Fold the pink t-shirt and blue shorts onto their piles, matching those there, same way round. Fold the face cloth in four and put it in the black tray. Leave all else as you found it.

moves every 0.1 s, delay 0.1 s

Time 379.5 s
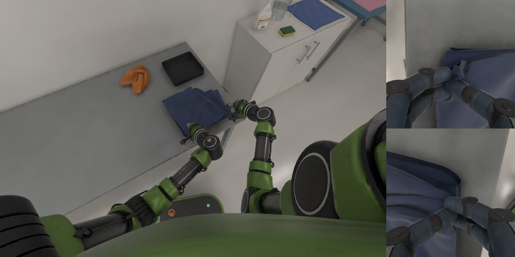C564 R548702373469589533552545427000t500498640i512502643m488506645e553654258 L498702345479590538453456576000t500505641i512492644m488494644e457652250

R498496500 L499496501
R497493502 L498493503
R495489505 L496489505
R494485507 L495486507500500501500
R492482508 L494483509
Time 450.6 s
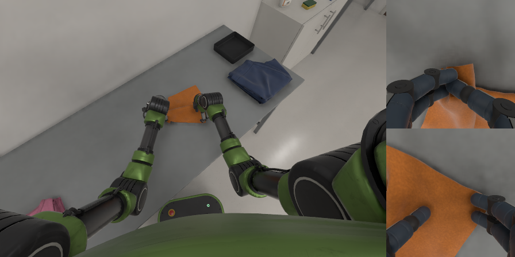C564 R511715379498600502551503414047t500467645i512532647m488532646e545651280 L461707372499600507478493597000t500503640i512499642m488493645e449649266

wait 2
R500502499
hold
Ri500501500
hold
Rt500503499i500498500m500498500
Rt500508498i500494499m500494499
R500502499t500513497i500490499m500490499
Rt500513497i500489498m500489498
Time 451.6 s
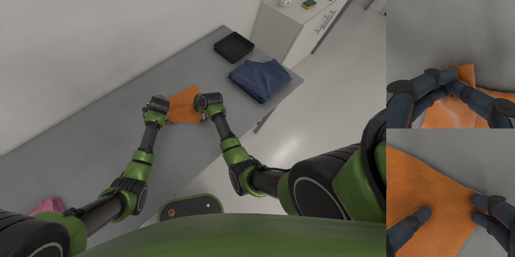C564 R511715379498600502551503414040t500472644i512529646m488529646e545651280 L461707372499600507478493597000t500503640i512499642m488493645e449649266

Rt500512497i500489498m500489498
Rt500506499i500494499m500494499
R500501499t500500501i500498501m500498501
R500501499t500498503
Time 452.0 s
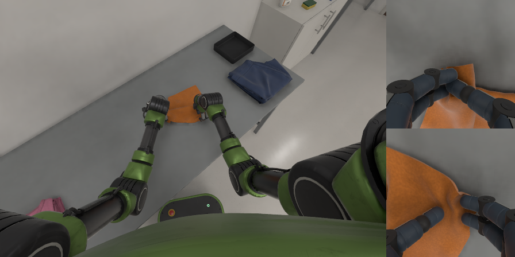C564 R511715379498600502551503414018t500484642i512518644m488519644e545651280 L461707372499600507478493597000t500503640i512499642m488493645e449649266

R500502499t500497503i500501502m500501502
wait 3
R500502499t500498500
Rt500495500i500504501m500504501
Rt500492501i500507501m500506501
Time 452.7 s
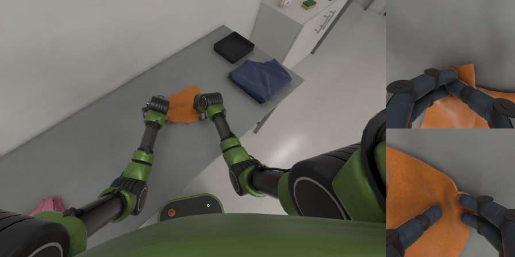C564 R511715379498600502551503414022t500480644i512519645m488519645e545650281 L461707372499600507478493597000t500503640i512499642m488493645e449649266

Rt500493501m500507501
Rt500494501i500508502m500508501
Rt500496501i500508502m500508502
Rt500499500i500505502m500505501
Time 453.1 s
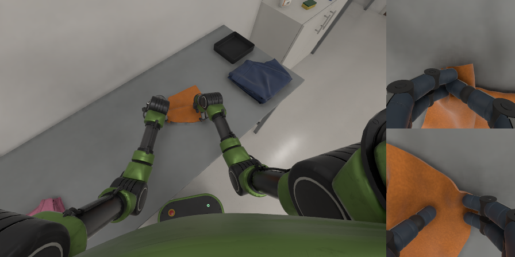C564 R510715380497600502551503414032t500474645i512522645m488523646e545650281 L462707372499600507478493597000t500503640i512499642m488493645e450649266

Rt500503500i500501501m500500501
Rt500508498i500496500m500496500
Rt500512497i500493499m500492499
Rt500516494i500488497m500487497
hold
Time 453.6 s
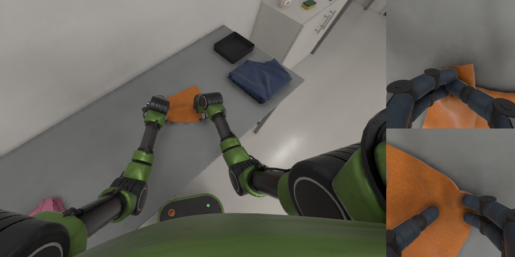C564 R511715379498600502551503414024t500480644i512520645m488521646e545651281 L461707372499600507478493597000t500503640i512499642m488493645e449649266

Rt500509497i500492498m500491498
Rt500501501i500498500m500497500
R500501499t500497503i500501502m500501502
Rt500496503i500502502m500502502
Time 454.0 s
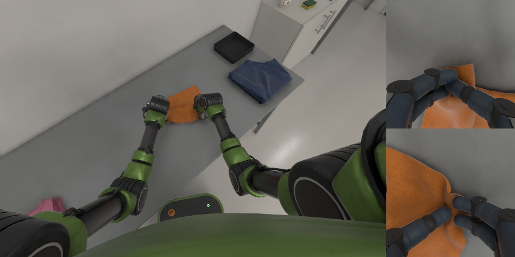C564 R511716379498600502551503414002t500491640i512511643m488510643e545651280 L461707372499600507478493597000t500503640i512499642m488493645e449649266

R500502499t500496503i500503503m500503502
Ri500503502
R500503498t500497502
R500503498t500496502i500504502m500504502
Rt500494502i500506502m500506502
Ri500507502m500507502
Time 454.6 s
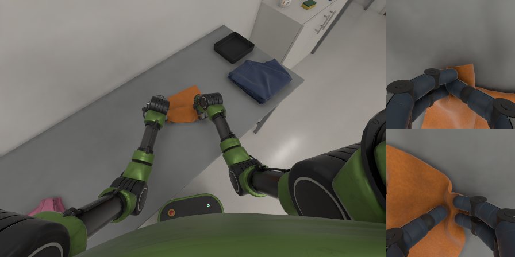C564 R510715380497600503551503414008t500487644i512511645m488512645e545651281 L461707372499600507478493597000t500503640i512499642m488493645e449649266

R500503498t500493501i500508502m500507502
Rt500494501i500508502m500507502
R501502498t500497501i500505502m500505502
Rt500502500i500501501m500501501
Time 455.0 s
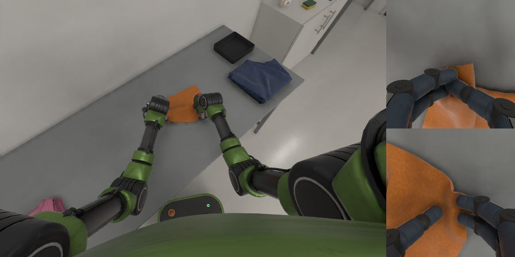C564 R510715380497600503551504414017t500481645i512515645m488515645e545650281 L462707372499600507478493597000t500503640i512499642m488493645e449649266

Rt500509497i500496499m500495499
Rt500515494i500491497m500490497
R500503498t500520490i500485494m500485494
Rm500487495
Rt500516492i500488495m500486494
